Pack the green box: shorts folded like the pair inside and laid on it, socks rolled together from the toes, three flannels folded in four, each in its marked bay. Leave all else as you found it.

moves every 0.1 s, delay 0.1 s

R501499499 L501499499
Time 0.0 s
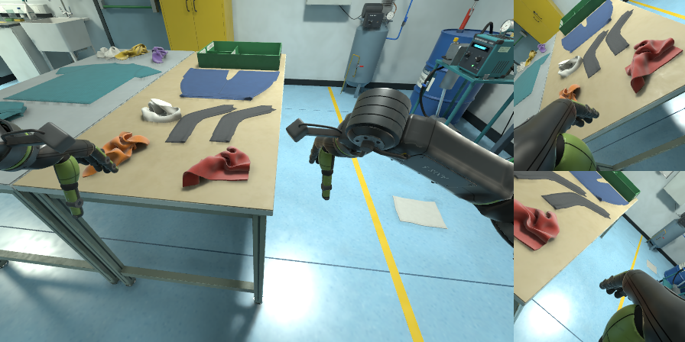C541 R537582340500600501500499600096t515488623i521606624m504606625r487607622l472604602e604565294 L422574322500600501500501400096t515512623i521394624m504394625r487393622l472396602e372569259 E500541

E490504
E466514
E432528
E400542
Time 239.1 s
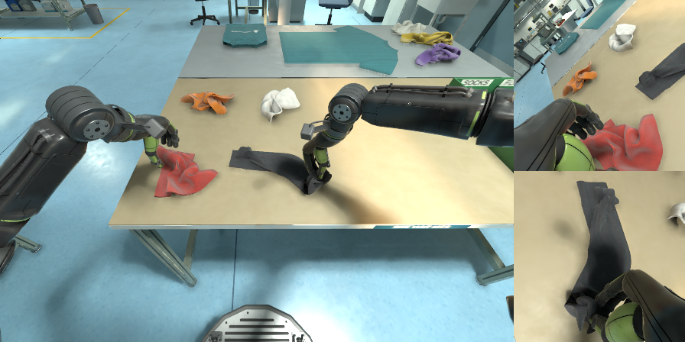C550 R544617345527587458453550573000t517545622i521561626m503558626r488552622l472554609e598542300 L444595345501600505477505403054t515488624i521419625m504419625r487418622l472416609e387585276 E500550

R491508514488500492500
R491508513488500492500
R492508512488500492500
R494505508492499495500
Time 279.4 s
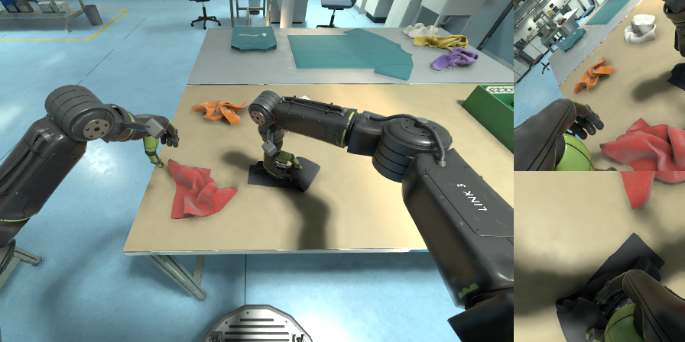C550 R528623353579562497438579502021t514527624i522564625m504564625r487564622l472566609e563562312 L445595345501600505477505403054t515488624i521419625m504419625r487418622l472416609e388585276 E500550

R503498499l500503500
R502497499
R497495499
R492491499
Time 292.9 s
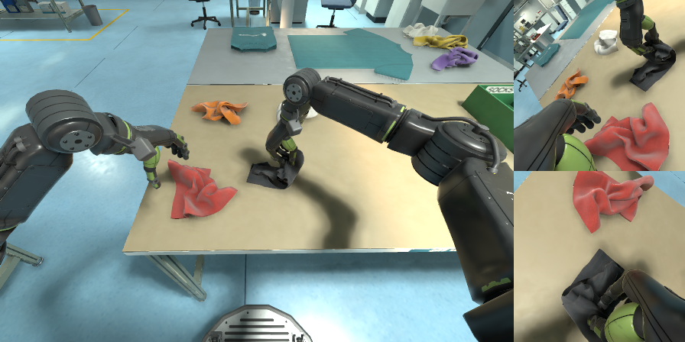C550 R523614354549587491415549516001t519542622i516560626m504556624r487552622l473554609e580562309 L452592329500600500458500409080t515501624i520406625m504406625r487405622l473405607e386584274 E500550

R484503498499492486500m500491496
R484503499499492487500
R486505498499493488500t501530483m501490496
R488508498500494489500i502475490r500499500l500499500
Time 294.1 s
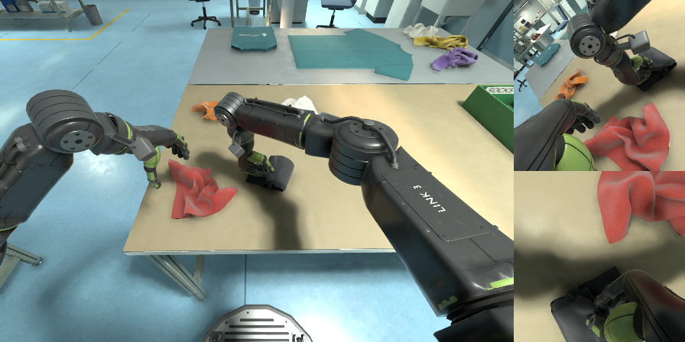C550 R510622354581559504441581497000t522541623i521559627m505555625r487550622l473552609e544562312 L452592329500600500458500409080t515501624i520406625m504406625r487405622l473405607e386584274 E500550

hold
hold
R497502501500508500500
R495504502500515500500t499532483
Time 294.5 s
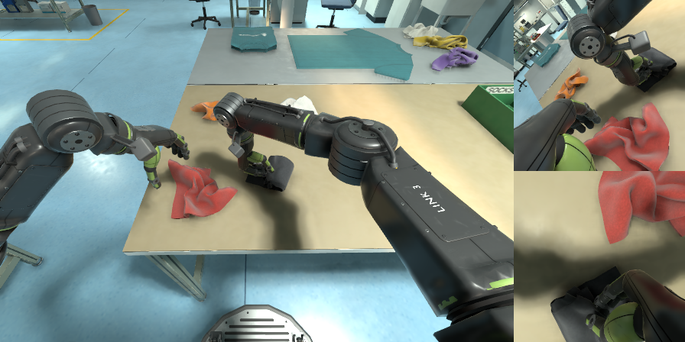C550 R510622354581559505441581496000t522541623i521559627m505555625r487549622l473551609e543562311 L452592329500600500458500409080t515501624i520406625m504406625r487405622l473405607e386584274 E500550

R496503501500511500500t497524488i499480492m499493497r500502500l500502500
R500500500t495507497i500492496m499500499r500507500l500506500
R502498499t494495501i500499499m499504501r501508500l500509500
R503497499t494491501i501502499m500506500r500510500l500508500
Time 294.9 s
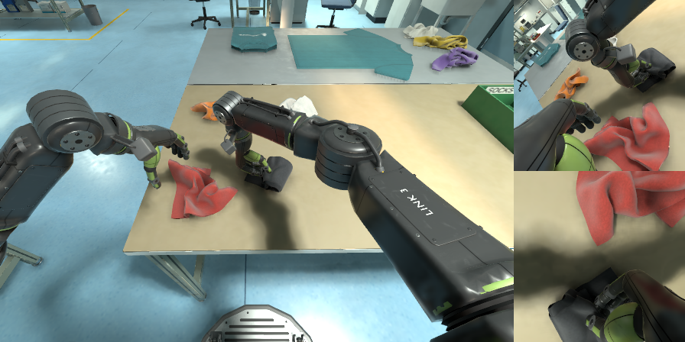C550 R508624355581559493442581504002t520540623i521559626m504556625r487554622l473555609e538563310 L452592329500600500458500409080t515501624i520406625m504406625r487405622l473405607e386584274 E500550

R503497499t494491501i500503499m500506500r500507500l500507500
Rt496491500i500505499m500506500r500506500l500507500
R502497498i500503500m500503500
R502497498t500496500i500504500m500504500r500505500l500505500
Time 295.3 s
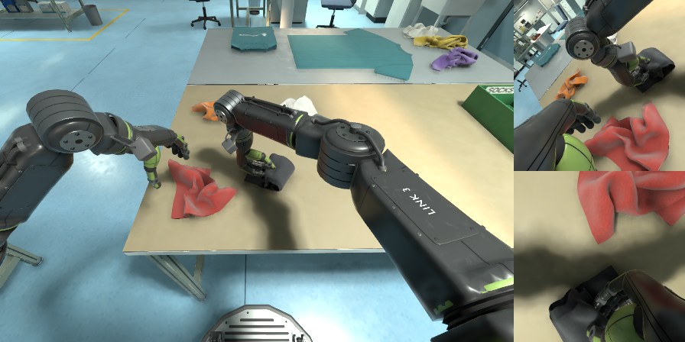C550 R509623355581559493441581505019t514529624i521563625m504563625r487563622l472565609e539563310 L452592329500600500458500409080t515501624i520406625m504406625r487405622l473405607e386584274 E500550

R502497499t501499500
R502498499t501498500i500505500m500505500r500505500l500504500
R503497499r500503500l500503500
R502497499
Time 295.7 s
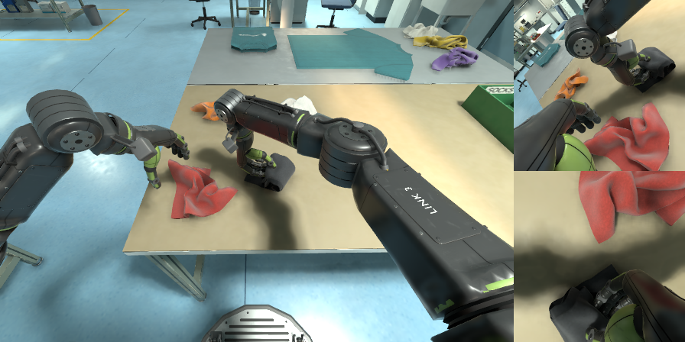C550 R509622355581559493441581505024t514527624i521566625m504566625r487567622l472569609e539563311 L452592329500600500458500409080t515501624i520406625m504406625r487405622l473405607e386584274 E500550

R497495499
R491492499
R489490500
R490489500501501501500t501498500i500502500m500502500r500502500l500502500
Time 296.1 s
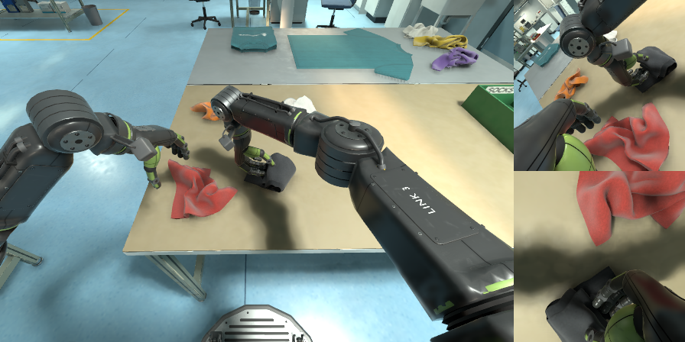C550 R508621355581559493441581504028t514525624i521569625m504569625r487569622l472570609e537562310 L452592329500600500458500409080t515501624i520406625m504406625r487405622l473405607e386584274 E500550

R496487499501501508500
R502484498502502515500t500496500i500503500m500503500r500503500l500504500e536491509
R506482498502503518500
R506481497502503519500t500496500i500504500m500503500r500504500l500504500
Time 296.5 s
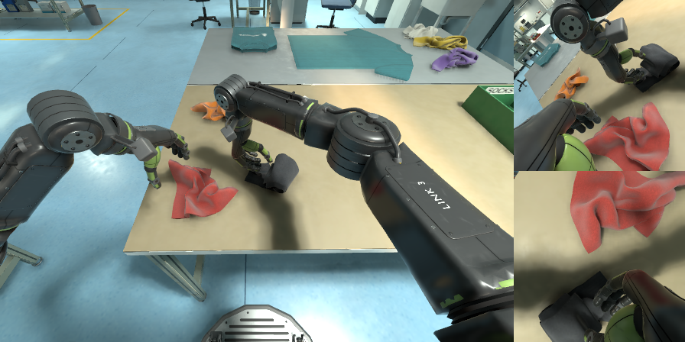C550 R505615355571570493431572508033t515523624i521571625m504571625r487572622l472574609e543559312 L452592329500600500458500409080t515501624i520406625m504406625r487405622l473405607e386584274 E500550

R504482497502502519500
R505483497502502518500
R510489497502503518500
R516494497503504518500
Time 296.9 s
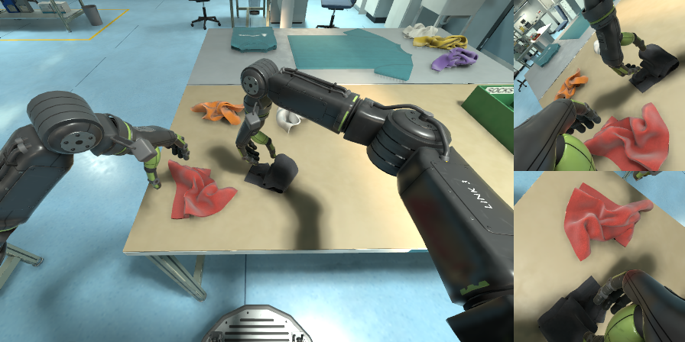C550 R506609354549587494414550512039t515520624i521575625m504574625r487575622l472577609e561559313 L452592329500600500458500409080t515501624i520406625m504406625r487405622l473405607e386584274 E500550

R519496496503505518500
R519496496503505517500
R519496496503505517500e541512484
R518497496504505517500e540513481
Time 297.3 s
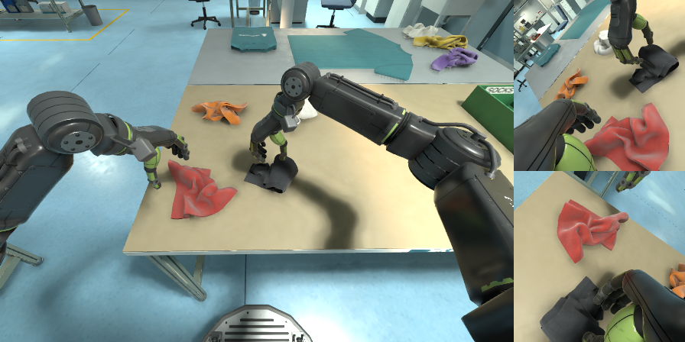C550 R512607353525597496405525520039t515520624i521575625m504574625r487575622l472577609e580564308 L452592329500600500458500409080t515501624i520406625m504406625r487405622l473405607e386584274 E500550

R518497496504505518500e538513479
R519497496503504518500e534515477
R519497497503504517500
R517498497503504516500
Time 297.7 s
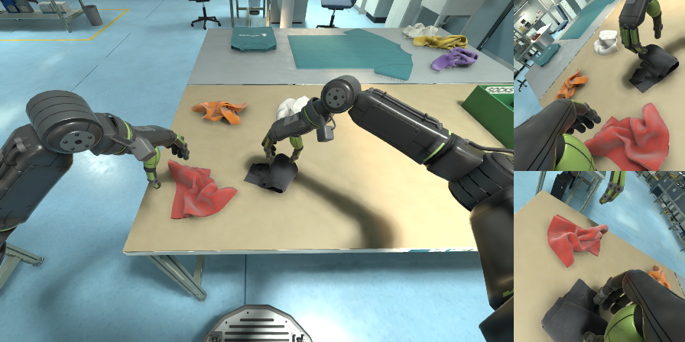C550 R519606352499600501404498527039t515520624i521575625m504574625r487575622l472577609e596570299 L452592330500600500458500409080t515501624i520406625m504406625r487405622l473405607e386584274 E500550

R511498497502503510500
hold
hold
R499499500500500500500
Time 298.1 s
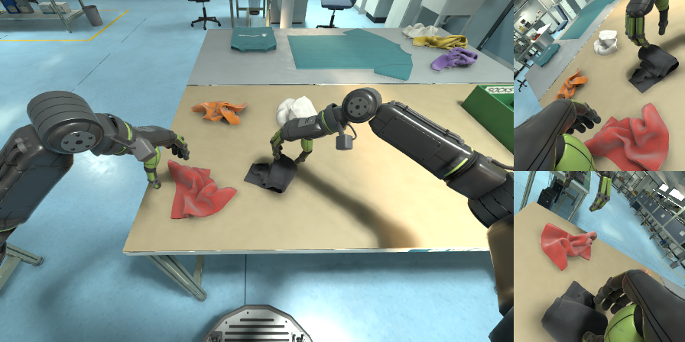C550 R522606352487599504406486530039t515520624i521575625m504574625r487575622l472577609e604574292 L452592330500600500458500409080t515501624i520406625m504406625r487405622l473405607e385584274 E500550

R500501499t500501500i500501500r500499500
R503511497501505503500t500500501i500499500
R506521495502510505500i500501500l500499500
R508526494503512506500t500505499i500499500m500499500
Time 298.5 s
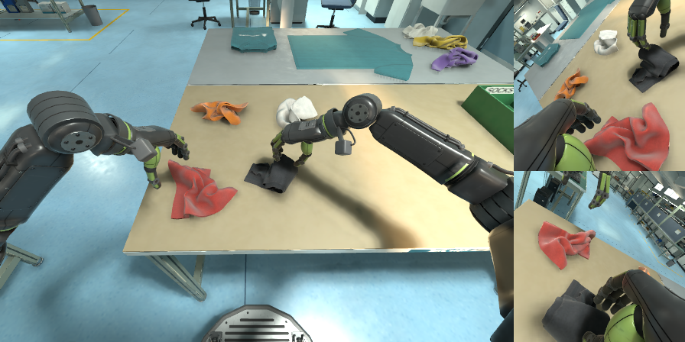C550 R523609351484599506408483535039t515520625i521575625m504574625r487574622l472577609e605575291 L452592330500600500458500409080t515501624i520406625m504406625r487405622l473405607e386584274 E500550

R507526494503511506500t500501499i500499500
R504520496502507504500
R500513498
R497510500
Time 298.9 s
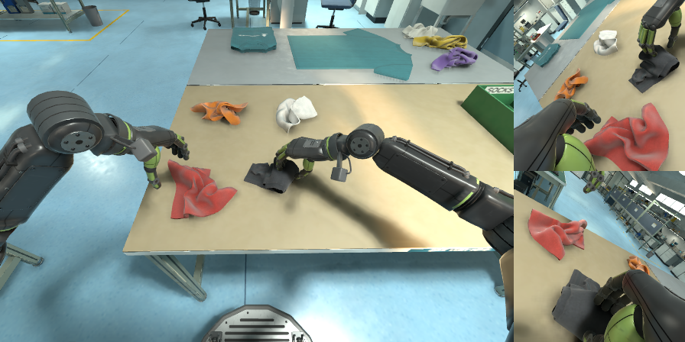C550 R524619350479597511414476546037t515521624i521574625m504573625r487574622l472576609e610581283 L452592330500600500458500409080t515501624i520406625m504406625r487405622l473405607e385584274 E500550

R497511500
R498510500
R499510500
R498511500i500501500r500496500l500496500
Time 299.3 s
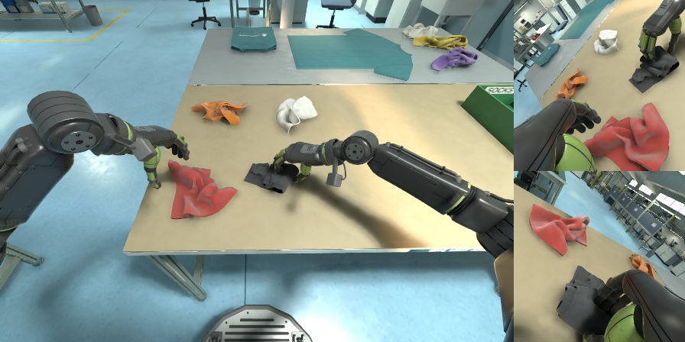C550 R523624351479597511414476546037t515521624i521574625m504573625r487574622l472576609e609583283 L452592330500600500458500409080t515501624i520406625m504406625r487405622l473405607e386584274 E500550

R498511500t501505500i500498500m500499500r500495500l500495500
R499507499t501509499i500496500m500498500
Rt501512498i500494500m500497500
Rt500508499m500497500r500498500l500498500
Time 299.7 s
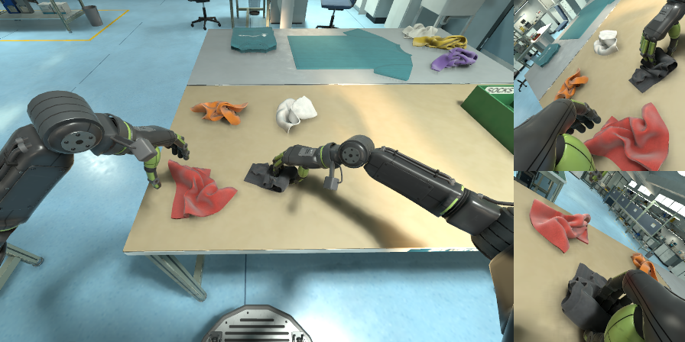C550 R523626351478597512415475546033t515524624i521572625m504572625r487570622l472571609e608585283 L452592330500600500458500409080t515501624i520406625m504406625r487405622l473405607e386584274 E500550

Rt500503500r500497500l500497500
Rt500499500m500497500r500497500
Ri500498500r500497500l500497500
Rt500499500
Rt500499501i500499500
R501503499l501500500
R500503499t500499501m500500501r500503500l501504500
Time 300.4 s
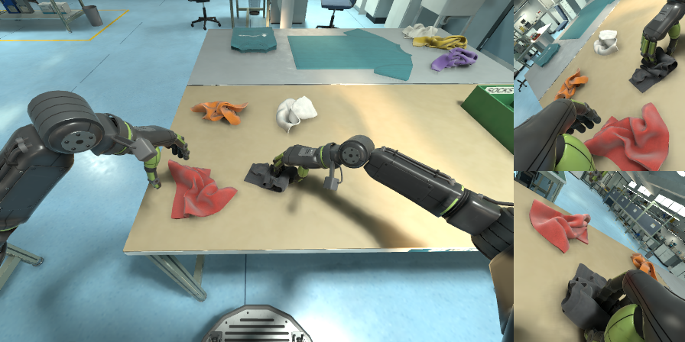C550 R523626351478597512415475545029t515526624i521570625m504570625r487565622l472567609e608585283 L452592330500600500458500409080t515501624i520406625m504406625r487405622l473405607e386584274 E500550

R499503500t500505499i500497499r500501500l500501500
R499503500t501515496i500492498m500497499r500499500l500499500
R499503500t502526491i500487497m501494498
R499504499t504533486i499482495m501491498
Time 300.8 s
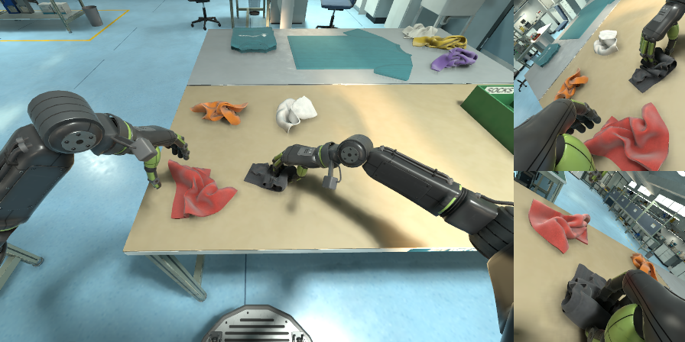C550 R522626352478597512415475545021t515532623i521567624m504569624r487566622l472568609e607585284 L452592330500600500458500409080t515501624i520406625m504406625r487405622l473405607e386584275 E500550

R498504499i499483495r500499500l500499500
Rt503523489i499483495m500492498r500498500l500499500
R499504499t503523489m500491498r500497500l500498500
R498504500t503524488i499482494l500497500
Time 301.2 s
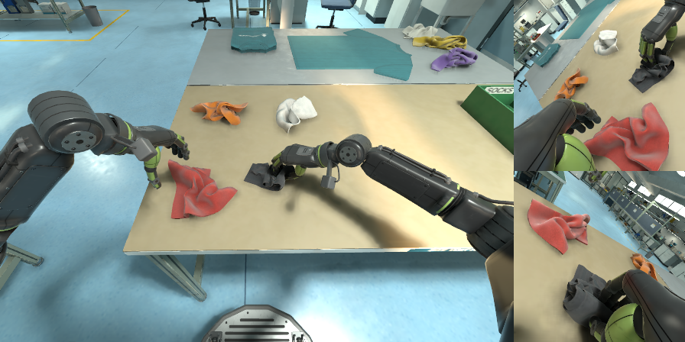C550 R521626352478597512415475545010t516540621i521565624m504567624r487565622l472566609e607585284 L452592330500600500458500409080t515501624i520406625m504406625r487405622l473405607e386584275 E500550

R498504500t503525488m500490498r500497500l500497500
R498504500t503525487i500481494
Rt503526487l500498500
R498505499m501490497r500498499
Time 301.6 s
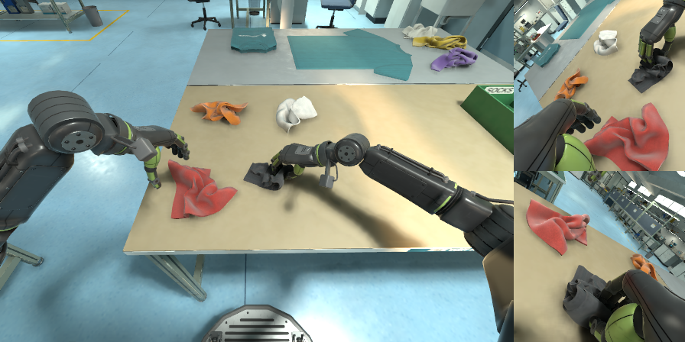C550 R520626353478597512415475545009t516540621i521564625m504565625r487562622l472563609e606586285 L452592330500600500458500409080t515501624i520406625m504406625r487405622l473405607e386584275 E500550

R498505499i499480493r500497499l500498500
Rt503527486
Rm500490497
Rt503528486
Rr500498500
Ri499480493l500499500
Rm501490496
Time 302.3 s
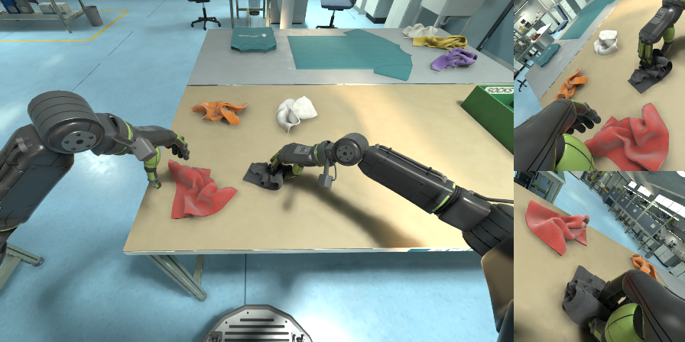C550 R520626353478597512415475545008t517540622i522563625m504564625r487560622l472560609e605586285 L452592330500600500458500409080t515501624i520406625m504406625r487405622l473405607e386584275 E500550

Rt503528485
Ri498479492m501489496r501498500
hold
hold
Rt503529485
Rm500490496
hold
Rl500499500
hold
hold
hold
hold
hold
Rr500498499
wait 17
R501501498
R502497498
R506497495
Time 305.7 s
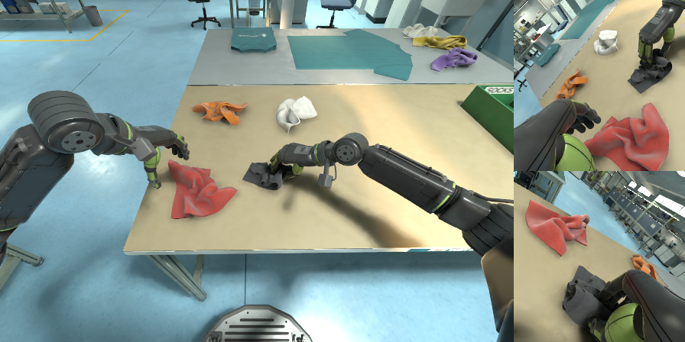C550 R520626353478597512414475545008t517540622i521563625m504563625r488559622l472559609e605585285 L452592330500600500458500409080t515501624i520406625m504406625r487405622l473405607e386584275 E500550

R511499490m500490496
R514500487i499478492
R515499488
R515499488t503529485m501490496
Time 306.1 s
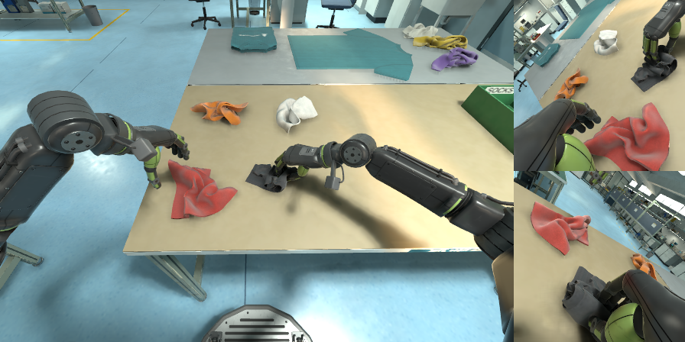C550 R524625350478597512414475546007t517541622i521564626m504563625r488559622l472559609e609584282 L452592330500600500458500409080t515501624i520406625m504406625r487405622l473405607e386584274 E500550

R515500488r500498500
R515500488e513493489
R513499490499500499500i500477491m500489496l500499500
R506495494497499495500
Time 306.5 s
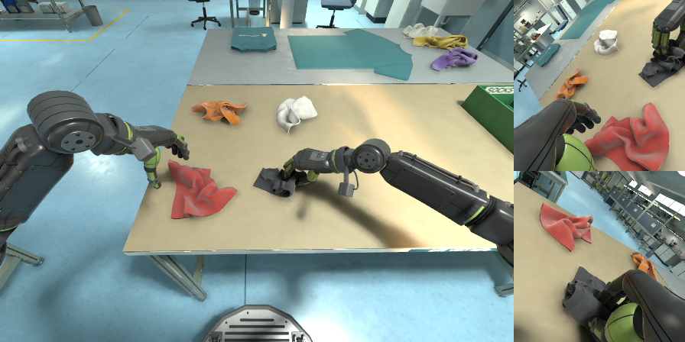C550 R529625345478597512414476545007t517541622i520564626m504563625r487558622l472559609e614582277 L452592330500600500458500409080t515501624i520406625m504406625r487405622l473405607e386584274 E500550

R498491499495498490500r500498499
R493490501494497488500t503530484
R493489502494497488500r500498499
R493488502494498488500m501490496
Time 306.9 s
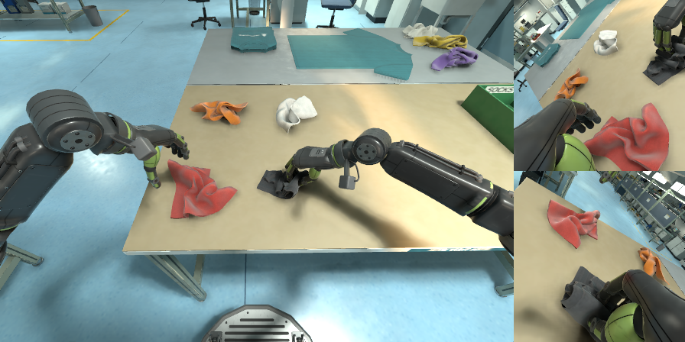C550 R530622344490599505411488544007t517541622i522563626m503561625r487558622l472558609e612579281 L452592330500600500458500409080t515501624i520406625m504406625r487405622l473405607e386584275 E500550

R493489502494498487500r500498500
R490490503494497486500i498477491
R487490504494496486500
R485490504494497485500t502531483l500499500
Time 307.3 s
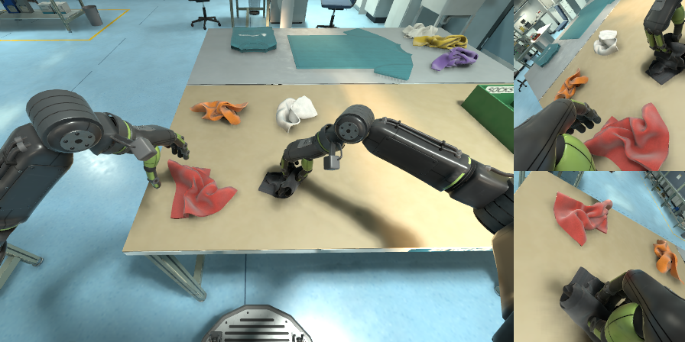C550 R527618345508600496409509541006t518540623i523563626m504561625r487557622l472558609e604574292 L452592330500600500458500409080t515501624i520406625m504406625r487405622l473405607e386584274 E500550

R485491504494497485500m501490496
R485491504494497485500
R485492504495497485500t502532483r500498499
R485496504496497486500
